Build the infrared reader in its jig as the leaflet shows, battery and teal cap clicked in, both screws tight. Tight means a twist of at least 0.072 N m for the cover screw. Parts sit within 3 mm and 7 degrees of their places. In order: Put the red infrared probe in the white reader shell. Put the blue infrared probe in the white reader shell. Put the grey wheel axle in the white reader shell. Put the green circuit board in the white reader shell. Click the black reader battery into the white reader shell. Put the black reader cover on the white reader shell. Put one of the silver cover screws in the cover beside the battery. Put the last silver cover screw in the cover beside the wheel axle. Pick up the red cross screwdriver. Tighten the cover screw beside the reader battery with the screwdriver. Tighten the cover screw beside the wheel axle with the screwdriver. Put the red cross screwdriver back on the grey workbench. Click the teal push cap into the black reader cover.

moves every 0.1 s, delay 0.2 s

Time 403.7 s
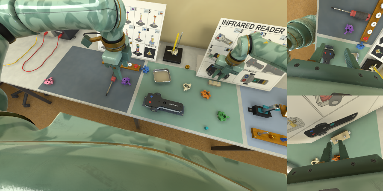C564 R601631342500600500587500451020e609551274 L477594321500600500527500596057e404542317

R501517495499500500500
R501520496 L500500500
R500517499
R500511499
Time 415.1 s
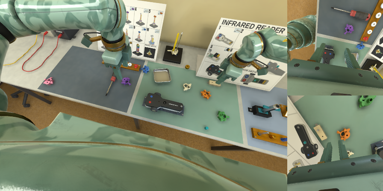C564 R595619330500600500464500407020e619540266 L477594321500600500527500596057e404542317

R523510514500447500500
R518521511500453500500
R510528506500464500500
R503527502500478500500
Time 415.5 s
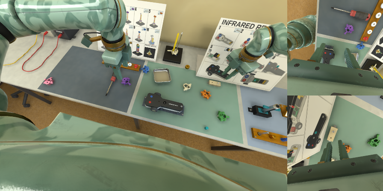C564 R606620337500600500541500409020e615540269 L477594321500600500527500596057e404542317

R500517499501490499500
hold
R500500499
R500499500500500500500
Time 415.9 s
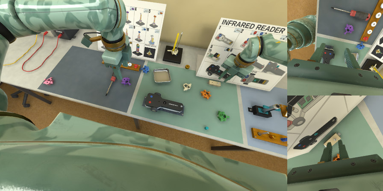C564 R609630339500600500571500430020e612546272 L477594321500600500527500596057e404542317

hold
hold
R500508499
R500517499
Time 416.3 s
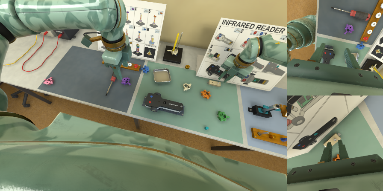C564 R609630339500600500571500430020e612547272 L477594321500600500527500596057e404542317

R499521500
R499518500
R499511500
hold
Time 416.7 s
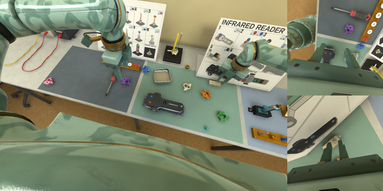C564 R609636339500600500571500430020e610550273 L477594321500600500527500596057e404542317

hold
R500499500500499500480
hold
R500499499500500500500
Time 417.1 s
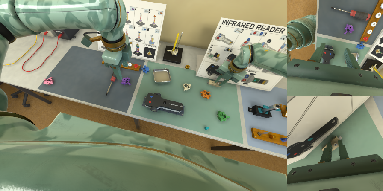C564 R608639339500600500571500430020e609552273 L477594321500600500527500596057e404542317

hold
hold
R500500500
hold
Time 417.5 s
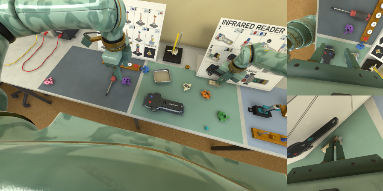C564 R609639339500600500572500430008e609552273 L477594321500600500527500596057e404542317

hold
hold
R500494500 L493505506500511500492
R499488500 L486511513500523500500
R499483500 L479517521500534500500
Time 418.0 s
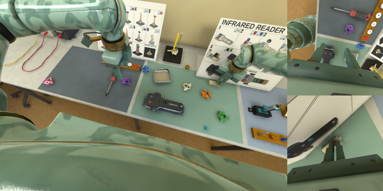C564 R609639339500600500572500430008e609552274 L477594321500600500528500596057e404542317

R500479499500499500500 L475521526501542500500
R499468499500491500500 L472525529501547500500
R494459497500482500500 L471526530501549500500
R475464491499474501500 L470525530501550500500
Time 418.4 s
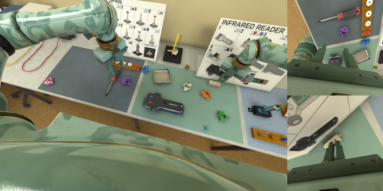C564 R608631339500600500573500432008e611548272 L468602330500600499572500569049e399549313

R455477483499470501500 L471526529501549501500
R442488479499470500500 L477534524501544501500
R437495477499471500500 L483540518501536500500
R436499477499471501500 L491537509501524500500
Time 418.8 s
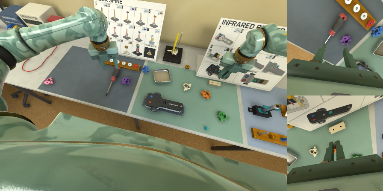C564 R596619334500600501593500463008e616538269 L456613342500600499600500505049e394558307

R436499477500471501500 L497528503501513500500
R435499476500472501500 L501515500
R436499476500472501500 L501505499501501500500
R436499476499471501500 L501500499
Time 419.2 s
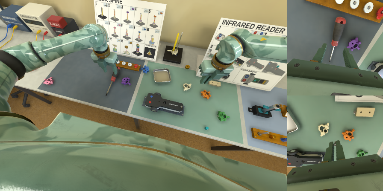C564 R570618325500600501600500504008e613535272 L453627346500600499597500475049e394565304

R436499477499472500500
R436499477500472500500 L500499500
R438499477500472501500
R441502478500473501500
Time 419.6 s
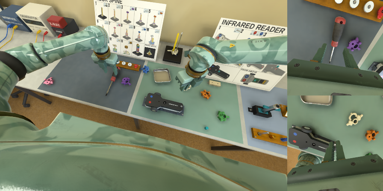C564 R543618315501600500590499543008e602534281 L453628346500600499597500475049e395566304

R446507480500475501500
R466515487500483501500
R486520495500491501500
R499515499
